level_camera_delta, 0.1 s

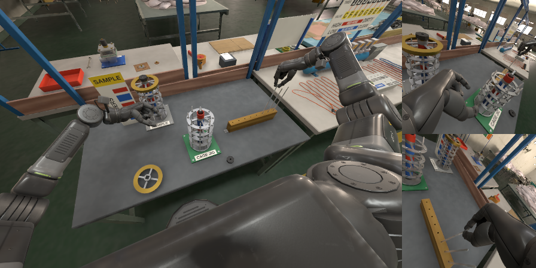R 384 406 584, -4 100 3, -83 -5 55, 0, tips 15 38 124, 17 54 126, 7 44 67, -10 41 60, -22 41 54. L -196 444 390, 81 58 -13, -15 0 -99, 29, tips 15 -16 125, 15 -76 125, 6 -44 74, -10 -40 66, -21 -39 60. Base. Head -21 54. Camera 685, 0 82 57, 100 0 0

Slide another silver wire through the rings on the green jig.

R493462499500500500500t501507498i501494497m500500501r500500500l501500500 L500500500t500500500i500500500m500500500r500500499l500500500 B500500500
